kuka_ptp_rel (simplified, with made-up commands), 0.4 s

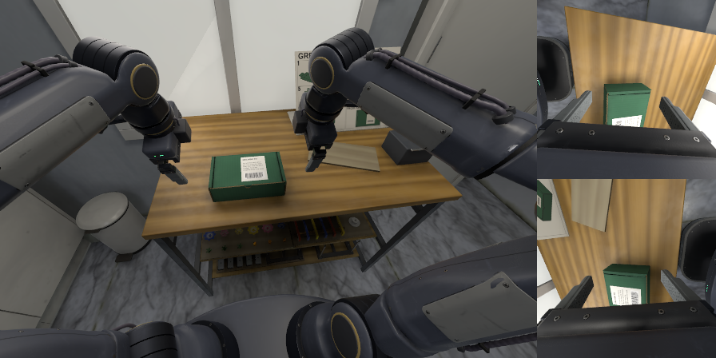R joints -2 4 31 89 -29 82 -58, 422 -156 179, 34 0 -94, -94 1 -34, 110. L joints -66 5 -36 88 -24 79 -61, 422 141 179, 34 -1 -94, 94 -1 34, 110. Torso joints 274. Base. Camera 50 -11 486, 66 -9 -74, -14 -99 0

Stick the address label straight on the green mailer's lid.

END
